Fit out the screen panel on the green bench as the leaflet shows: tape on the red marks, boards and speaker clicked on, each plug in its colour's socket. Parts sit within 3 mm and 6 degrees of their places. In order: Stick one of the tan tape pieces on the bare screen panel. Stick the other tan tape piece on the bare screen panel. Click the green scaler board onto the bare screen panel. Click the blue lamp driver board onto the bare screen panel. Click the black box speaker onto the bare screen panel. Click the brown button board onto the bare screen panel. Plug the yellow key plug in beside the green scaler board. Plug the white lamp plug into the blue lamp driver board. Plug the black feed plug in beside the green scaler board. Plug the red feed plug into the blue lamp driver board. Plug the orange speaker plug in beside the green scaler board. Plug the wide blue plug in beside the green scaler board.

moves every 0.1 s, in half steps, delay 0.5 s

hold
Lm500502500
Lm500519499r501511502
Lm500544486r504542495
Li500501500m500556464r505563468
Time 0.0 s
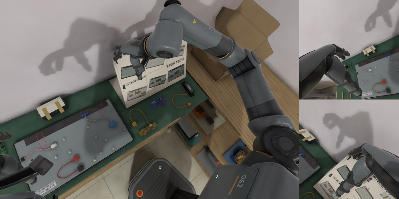C563 R498619338499600501426499567096t517487622i529606624m506607625r482607621e601597338 L440604256500600500574500433096t517513622i529394623m506393625r482393621e463612167

Lm500543457r504553450
Lm500520468r501526455
hold
Lm500502493r500501493
Li500501501m500500495r500499495
L498508504501498502500t500494502i499511502r500499496
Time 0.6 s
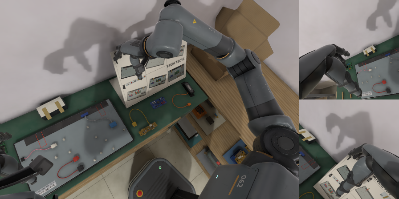C563 R498619338500600500426499567096t517487622i529606624m506607625r482607621e601597338 L440604256500600500574500433073t517513622i529395624m506451593r487455594e463612167

L495520512505498503500t500489502i498517502
L491536521510496505500t500488501
L488550529514492507500t500488500i499510499
L484564540519490510500t500490499i499509499
L481572545523488512500t500488500i499510500
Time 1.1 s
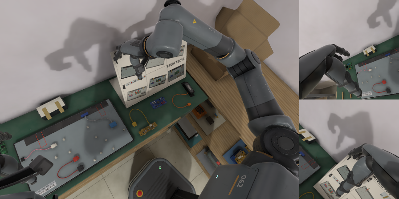C563 R498619338500600501426499567096t517487622i529606624m506607625r482607621e601597338 L440605256499600500574500433069t517512622i529398624m506456575r487460568e463612167

L480578548523488512500t500487500i499512500
L480580548523488512500t500488500i499512500
L480580548523488512500t500490500i500505500
L479582549523488512500t500492500i500505500
L480584551524488513500t500504500i500502500
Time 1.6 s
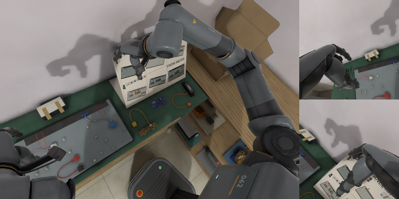C563 R498619338500600500426499567096t517487622i529606624m506607625r482607621e601597338 L435619266491599514579515440040t517494623i527418625m506456575r487460567e466622165

L480584551523486515500t501491498i499516496m500500498r500500498
L479582549522486513500t500499500i500501500m500501500r500501500e535554528
L480578548523488512500t500496500e536550530
L482572544520490512500t500494500i500502500m500501500r500500501e536546530
L486562536516492510500t499499500i500497500m500499500e532540531
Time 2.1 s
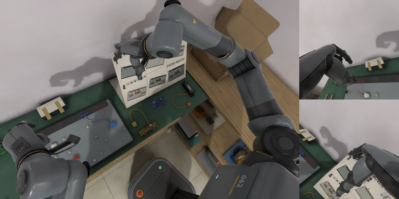C563 R498619338500600501426499567096t517487622i529606624m506607625r482607621e601597338 L429641280478592532582535455021t517480624i526430625m506456575r487460567e473637168

L489544528514494507500i500498500m500499500e526528525
L491530518510496505500e518518519
L495518510505496503500e511510509
hold
L500500500
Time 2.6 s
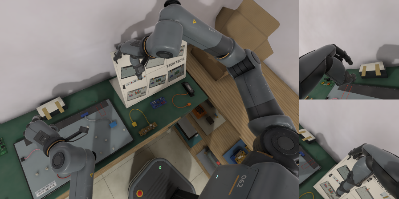C563 R498619338500600501426499567096t517487622i529606624m506607625r482607621e601597338 L423661293464582545581551471012t517474623i525436624m506457574r487460567e482650177

hold
hold
L498508501
L495520507
L493530511500502500500
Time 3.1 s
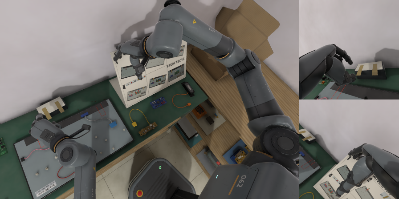C563 R498619338500600500426499567096t517487622i529606624m506607625r482607621e601597338 L422665295461579547580554475017t517477623i526431625m506456575r487460567e484653180

L489536515
L487532516
L487520519
L487510516
L489506515
L492502509
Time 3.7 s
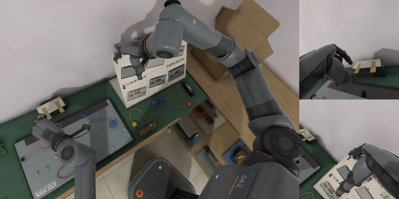C563 R498619338500600501426499567096t517487622i529606624m506607625r482607621e601597338 L420671297461579548580554475017t516477623i526431625m506456575r487460567e486654182

hold
hold
hold
Lt500496500i499504500
hold
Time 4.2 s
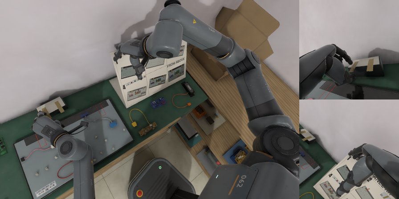C563 R498619338500600501426499567096t517487622i529606624m506607625r482607621e601597338 L417674302461579548580554475017t516477623i526431625m506456575r487460567e486653187

hold
Lt500497500i499504500
L500500500t500497500i499504500
Li499504500
Lt500497500i499504500
Lt500497500i499504500
Lt500497500i499505500
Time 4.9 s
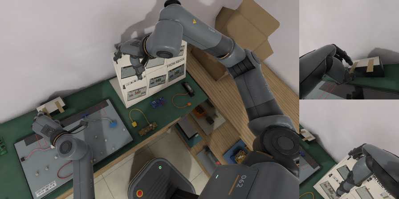C563 R498619338500600500426499567096t517487622i529606624m506607625r482607621e601597338 L417674301461579548580554475011t517473623i525435625m506456575r487460567e486653187

Lt500497500i499505500
Lt500496500i499505500
Li499505500
Lt500496501i499505500
Lt500496501i500503500
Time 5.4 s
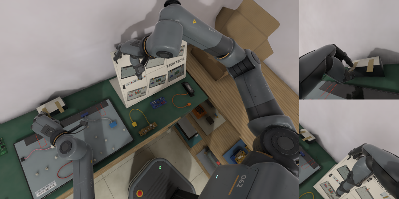C563 R498619338500600500426499567096t517487622i529606624m506607625r482607621e601597338 L417675302461579548580554475004t517469623i525441625m506456575r487460567e486653188

Lt500495500i500501499
Lt501496499i500504499
Lt501494497i499508497m500500498r500500498
Lt501493497i499508497m500500497r500500497
L499494498
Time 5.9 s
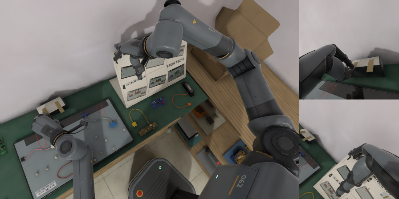C563 R498619338500600501426499567096t517487622i529606624m506607625r482607621e601597338 L417674301461579548580554475000t516465624i524447626m506456575r487460567e486653187

L500480497m500500497r500500497
L500460494497500497500m500500497r500500497e482484491
L501444489489500491500t501498500i500504499m500500497
L494454465484502487500i500503499m500500497r500499498
L481482437485508489500
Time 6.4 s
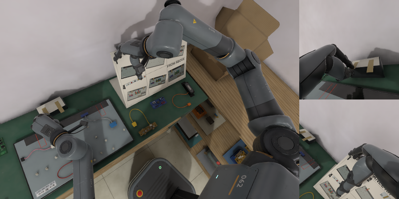C563 R498619338500600500426499567096t517487622i529606624m506607625r482607621e601597338 L417674302461579548580555475000t517463623i524449625m506456573r487460565e485653187

L473504425487510490500
L474508433489508493500m500500501
L480508449493506495500
L486506468496504498500e491482468
L494502484
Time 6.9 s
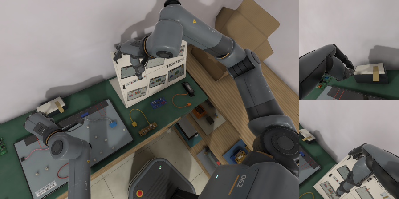C563 R498619339499600500426499567096t517487622i529606624m506607625r482607621e601597338 L416664296467585542583547470000t516462623i524451625m506456568r487459561e480648180

L498500494499500498500
L499500498
hold
hold
L498502501500496497500
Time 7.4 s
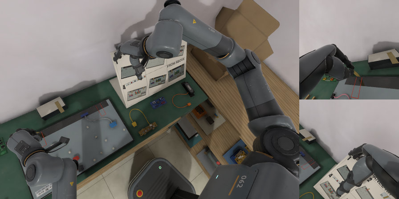C563 R498619338500600500426499567096t517487622i529606624m506607625r482607621e601597338 L411667281474589538583541462000t516462623i524450625m506456569r487459561e477643169

L497508503499490493500
L497512505498484488500
L497514505497480487500
L500516500494484490500
L507514489491494492500
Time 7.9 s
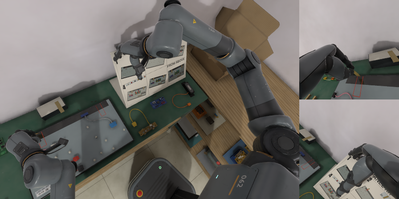C563 R498619338500600500426499567096t517487622i529606624m506607625r482607621e601597338 L411667281474589537583540462000t516462623i524450625m506456569r487459561e477643170

L510514484491498492500
L510516484489500493500
L510518487488500492500
L508520488487500490500
L506520492487500490500
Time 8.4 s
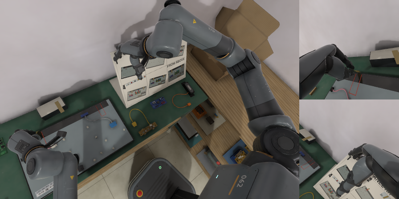C563 R498619339500600500426499567096t517487622i529606624m506607625r482607621e601597338 L411671281479593531591530473000t516462623i524450625m506456569r487459561e477644175

L503518495488500492500t500498499r500500501
L503512497490500495500
hold
L500500500
hold
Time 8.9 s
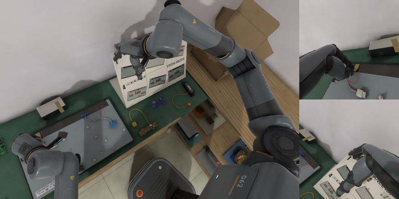C563 R498619338500600500426499567096t517487622i529606624m506607625r482607621e601597338 L413676277486597521593520470000t516462623i524450625m506456569r487459561e476644175

hold
L498500504499506498500
L496500508499512498500
L495500510492510494500
L495502507481506487500
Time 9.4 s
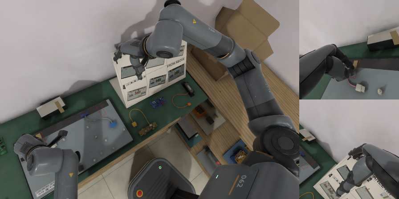C563 R498619338500600500426499567096t517487622i529606624m506607625r482607621e601597338 L414678276489598516594515469000t516462623i524451625m506456569r487459561e476643177

L497502505476502484500
L497504505473500484500
L497504505472500482500
L497506505474500482500
L498506504480500486500
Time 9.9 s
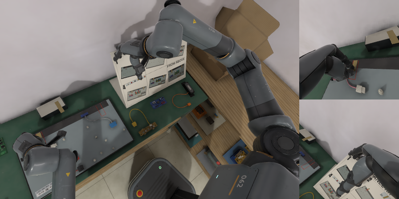C563 R498619338500600501426499567096t517487622i529606624m506607625r482607621e601597338 L413678278494599511592510463000t516462623i524451625m506456569r487459561e474640180

L498506501484500490500
L500504500490500495500
Lt501497500r500500499
Li500504498m500500499
L500502500500500500500t502496499i500505498m500500498r500500498
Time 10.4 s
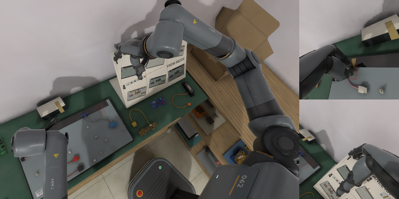C563 R498619338499600501426499567096t517487622i529606624m506607625r482607621e601597338 L413678278510599488592486463000t516462623i524451625m506456569r487459561e470634194

Lt502495499i500506498
Lm500500498r500499498
L502500499
L504496499
L503498500500498500500
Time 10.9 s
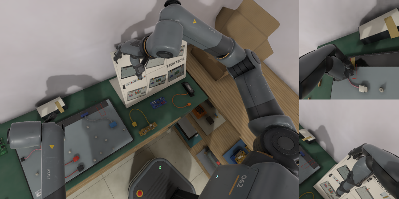C563 R498619338500600501426499567096t517487622i529606624m506607625r482607621e601597338 L413678278514597482591480464000t515462623i524451624m506456568r487459561e470633197

L501504502
L503508500
hold
hold
hold
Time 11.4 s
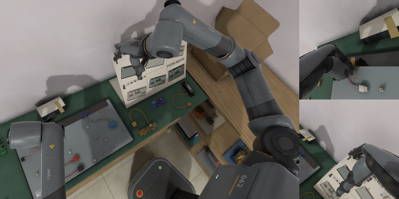C563 R498619338500600500426499567096t517487622i529606624m506607625r482607621e601597338 L413678278514597482591480464000t515462623i524451624m506456566r487458559e470633197

hold
L502508499
Le496496495
L502508499t503495498m500500499r500500499
hold
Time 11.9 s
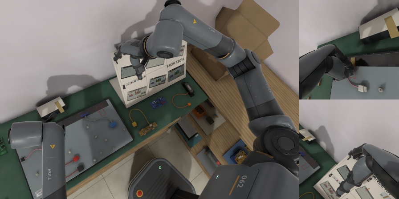C563 R498619338500600501426499567096t517487622i529606624m506607625r482607621e601597338 L413679278514597482592480465000t515461623i524451624m506456566r487458559e470633197

hold
Lt499504500i500499500
Lt499506501m500500501r500500501
Lt499506501
L503506500t499506501
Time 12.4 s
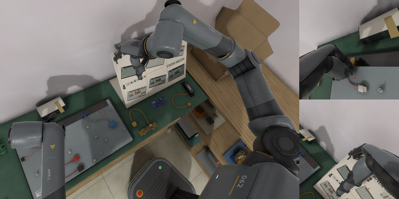C563 R498619338500600501426499567096t517487622i529606624m506607625r482607621e601597338 L413679278514597482592480465000t515462623i524452624m506456566r487458558e470632197

Lt500506501
Lt500506501
Lt500506501
Lt500507501
hold
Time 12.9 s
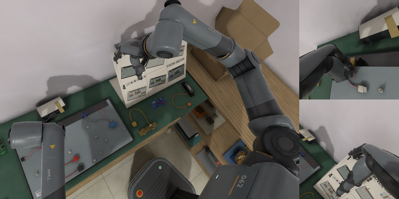C563 R498619338500600501426499567096t517487622i529606624m506607625r482607621e601597338 L413679278514597482592480465000t513467624i523454623m506456566r487458558e470632196

hold
L505494493t500507500i500499500
L507488486t500507500
L504494483t499506500
L504504486t499506500
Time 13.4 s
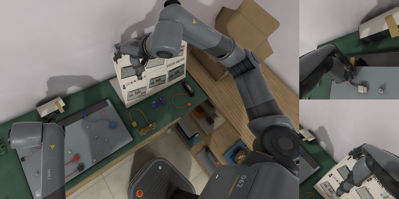C563 R498619338500600501426499567096t517487622i529606624m506607625r482607621e601597338 L413679278514597482592480465001t511473624i523456623m506456566r487458559e470632196

Lt499506500
Lt499506500
Lt499506500
L500500500t499506500
L497500497t499506499
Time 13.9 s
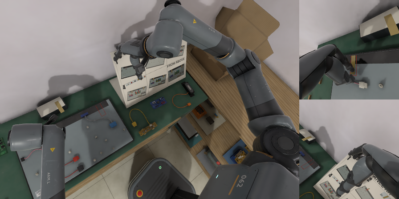C563 R498619338500600500426499567096t517487622i529606624m506607625r482607621e601597338 L414679276514597482591480465009t511482625i523459621m506456566r487458559e469633193

Lt499505499
L499504498t499504499
Lt499505499
L500496500t499505499
L497488503
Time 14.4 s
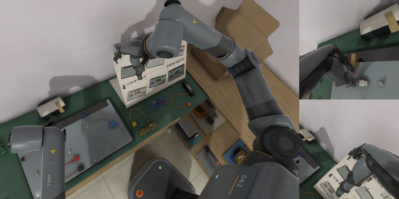C563 R498619338500600500426499567096t517487622i529606624m506607625r482607621e601597338 L414679275514597482591480465018t509492625i523459621m506456566r487458559e469633193

L487484516
L481488530
L478496539
L479504537
L485510523
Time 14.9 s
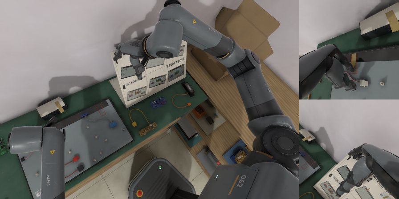C563 R498619338500600500426499567096t517487622i529606624m506607625r482607621e601597338 L414678275514597482591480465025t508498623i523459621m506456566r487458559e469633193

L494516508
L500514500t500499500
L500506497
L499488498
L503472497
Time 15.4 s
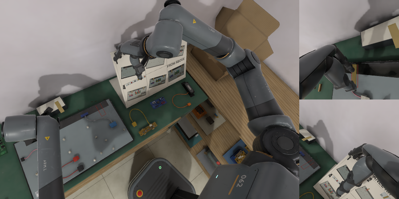C563 R498619339500600500426499567096t517487622i529606624m506607625r482607621e601597338 L409678283515597482591479465026t508499623i523459621m506456566r487458559e470629204

L509458492
L514456486
L512462487
L509474492
L505488496
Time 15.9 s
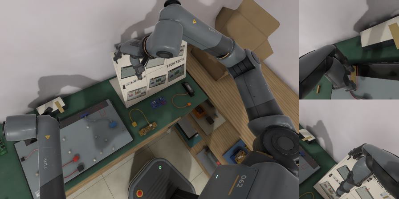C563 R498619339500600500426499567096t517487622i529606624m506607625r482607621e601597338 L408677283514597482591480465025t508498623i523459621m506456566r487458559e470629204

hold
hold
hold
Lt503501500i501492503m500500503r500501503
Lt506501501i501487504m500500505r500501505
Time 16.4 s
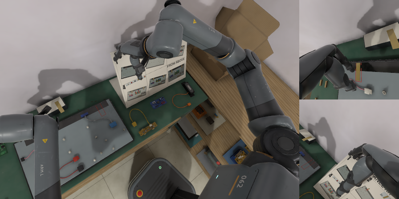C563 R498619338500600500426499567096t517487622i529606624m506607625r482607621e601597338 L411669281514597482592480465025t508498623i523459621m506456566r487458559e468629200

Lt507506501i502481504m500500506r500501505
Lt506507501i503469502m500500505r500501505
Lt503513498i503467500m500500504
Li503475500
Lt501506498i502476499r500500501
Li502479499
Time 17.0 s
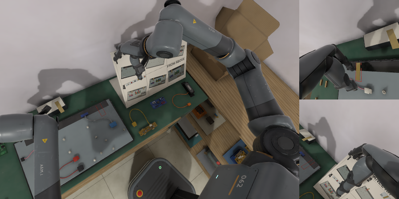C563 R498619338500600500426499567096t517487622i529606624m506607625r482607621e601597338 L411669281514597482591480465031t513500624i524449625m506456571r487459563e468629200

Li502480498
hold
L504498502503500503500t500489502i499508500
L512498508509500508500t500484502i498515501
L519496516516500513500t500483501i499514500
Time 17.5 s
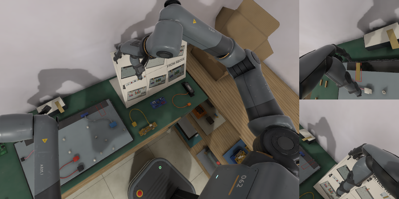C563 R498619338500600500426499567096t517487622i529606624m506607625r482607621e601597338 L411669281514597482591480465065t517512622i528407625m506456575r487460566e468629200

L524494522521500516500t500488500i499511500
L529494525524500519500t500489500i499512500e507522465
L532494525525500520500t500487500i499513500
L533494527527502522500t500486500i499512500
L533496527528502521500i499510500
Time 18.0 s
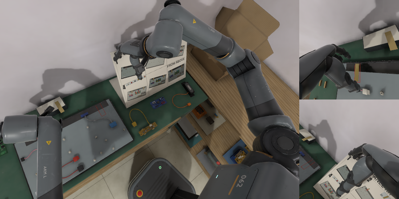C563 R498619338500600500426499567096t517487622i529606624m506607625r482607621e601597338 L413668283509599488592487464049t517498624i528410625m506456575r487460566e469631197

L533496527528500521500t500493500i500505500
L532496528525500520500t500504500
L532496528525500520500t500498499i499506499m500500499r500500499
L532498528528500521500t500498500i500502500m500500501r500500501
L532498525528502521500i500502500m500501500r500501500
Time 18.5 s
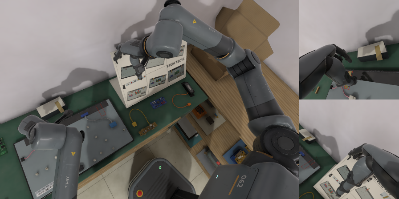C563 R498619338500600500426499567096t517487622i529606624m506607625r482607621e601597338 L421667291489599512592515463023t517480624i526427625m506456575r487460566e472638189

L529498525525502520500t500500501i500498500m500500501r500500501e519522494
L525500523523500517500t500499500
L520500517516500513500i500499500
L515500511511500509500
hold
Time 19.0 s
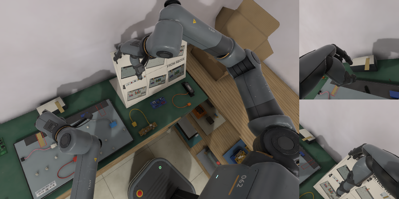C563 R498619338500600500426499567096t517487622i529606624m506607625r482607621e601597338 L429665300470588536586542470017t517478623i525432625m506456575r487460567e478646186

hold
hold
L495512504
L492526506502502499500
L491534511
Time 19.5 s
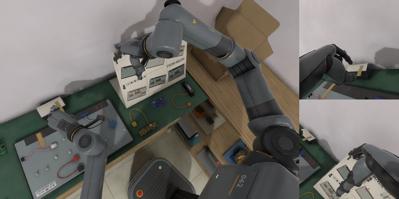C563 R498619338500600500426499567096t517487622i529606624m506607625r482607621e601597338 L433665304460579547580555476017t517477624i526431625m506456575r487460567e482650186

L488538513
L487528516
L487514516
L487508516
L490506513e493492514
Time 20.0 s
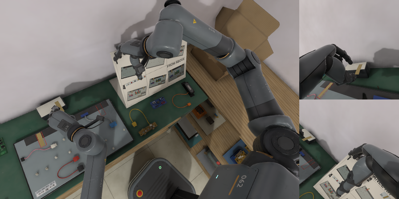C563 R498619338500600501426499567096t517487622i529606624m506607625r482607621e601597338 L432670306461579548580554476017t517477624i526431625m506456575r487460567e483651187

L495502507e492492506
Le498498501
hold
L500500500
Lt500497500i500502500
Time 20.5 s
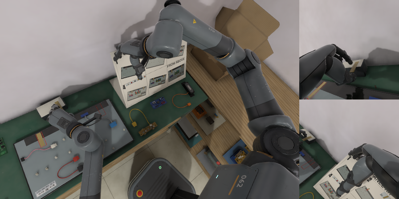C563 R498619338500600501426499567096t517487622i529606624m506607625r482607621e601597338 L428674310461579548580554476017t517477624i526431625m506456575r487460567e483650192

Lt500495500i500504500
hold
Lt500496500i500504500
Lt500496500i500504500
Lt500496500i500504500
Lt500496500i500504500
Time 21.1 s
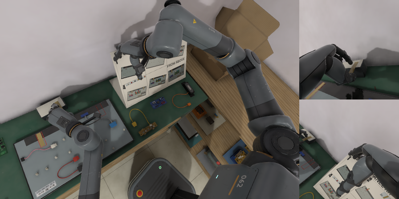C563 R498619338500600500426499567096t517487622i529606624m506607625r482607621e601597338 L428674310461579548580554476014t517474623i525433625m506456575r487460567e483650192

Lt500496500i500504500
Lt500496500i500504500
Lt500496500i500504500
Lt500496500i500505500
Lt500496500i500505500
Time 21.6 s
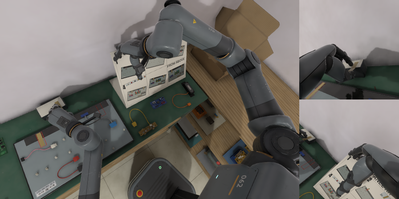C563 R498619338500600500426499567096t517487622i529606624m506607625r482607621e601597338 L428674310461579548580554476005t517468624i525439625m506456575r487460567e483650192

Lt500496500i500505500
Lt500496500i500505500
Lt500499499i500502499
Lt500496498i499505497m500500498r500500498
L499500498t500494498i499507497m500500497r500500497
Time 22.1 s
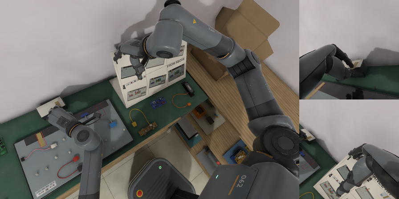C563 R498619338500600500426499567096t517487622i529606624m506607625r482607621e601597338 L428674310461579548580554476000t517463624i524445625m506456575r487460567e483650192

L502488499t501492498i500507497
L503472497497502500500i499508497m500500497r500500497
L505454493492502494500m500500497r500500497
L512446495488500489500t501497499i500505498m500500497
L539460506487502490500i500504499m500500497r500499497
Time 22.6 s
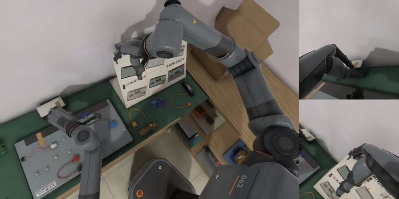C563 R498619338500600500426499567096t517487622i529606624m506607625r482607621e601597338 L428674310461579548580555476000t517461623i524447625m506456574r487460565e483650192

L570482517488504492500e500498518
L588496523490504495500r500499499e509504523
L590502526493506495500
L590506526493506495500
L588508523495504497500
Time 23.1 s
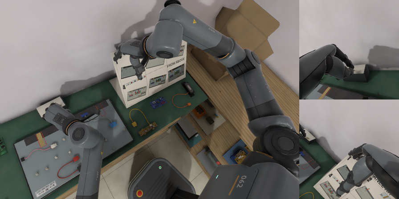C563 R498619338500600501426499567096t517487622i529606624m506607625r482607621e601597338 L432664310467584542583548471000t517459623i524448625m506456569r487459561e480648193

L572506520497504497500
L560506518496504495500e514504522
L542504512
L526502506497502500500
L514500504
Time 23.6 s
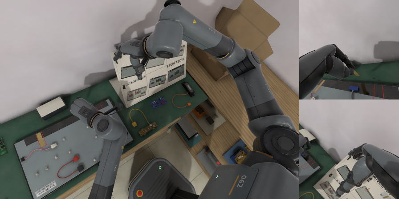C563 R498619338500600501426499567096t517487622i529606624m506607625r482607621e601597338 L456665316472588538583542464000t517460623i524448625m506456568r487458560e485650200

L504498502
hold
hold
L497512500506492498500
L497524503507486496500
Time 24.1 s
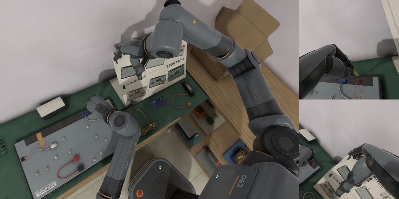C563 R498619338500600500426499567096t517487622i529606624m506607625r482607621e601597338 L467666320474590536583540461000t517460623i524448625m506456568r487458560e488651204

L502526496503488495500
L507522489496492493500
L510518484492496494500
L511516482489500493500
L511520485487500490500
